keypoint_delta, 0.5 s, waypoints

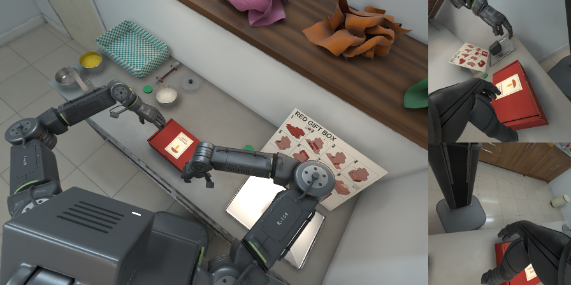R 8 776 196, 42 91 4, -90 42 -9, 70, tips 12 -2 104, 20 80 105, 5 81 105, -8 34 56, -18 33 50. L -200 801 427, 1 100 0, -95 1 31, 70, tips 13 2 104, 18 -81 105, 3 -80 105, -10 -81 102, -23 -82 89. Base. Camera 967, 8 91 41, 100 -8 0

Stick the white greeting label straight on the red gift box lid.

R500500500496502499504498500t500500500i500500500m500500500r500500499l500500500 L452472547500500494495501507t500500500i500500500m500500500r500500500l500500500 B500500500
